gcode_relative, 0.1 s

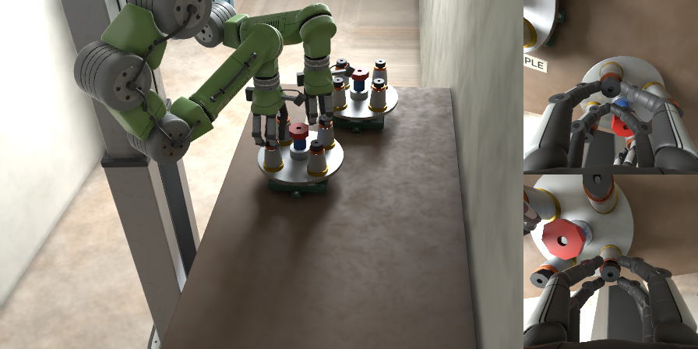R 221 -33 148, 0 0 -100, -27 -96 0, 19, tips 18 -17 147, 18 17 146, -18 17 147, -18 -17 147. L 332 52 146, 0 0 -100, 22 -98 -1, 21, tips 19 18 146, 18 -19 146, -18 -5 145, -18 5 145. Base. Camera 361 -1171 960, -12 77 -63, 99 8 -8

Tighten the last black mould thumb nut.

T1 G91 G1 X0.0 Y0.0 Z0.0 A0.0 B0.0 C0.0 S18.9
T2 G91 G1 X0.1 Y1.6 Z0.1 A0.2 B0.0 C-5.0 S6.3
